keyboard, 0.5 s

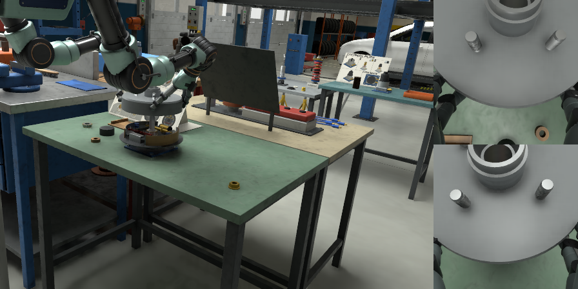R -138 309 1348, -45 84 31, 58 1 82, 126, tips 0 -83 142, 12 84 142, -12 70 148. L -273 310 1446, 43 84 -33, -59 -1 -81, 123, tips 0 74 146, 12 -77 146, -12 -56 148. Base. Camera 490, 3 31 95, 100 -8 0

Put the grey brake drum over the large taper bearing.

R> d2 f1 w1 L> d2 f1 w1 x15 B 1 0 0.1
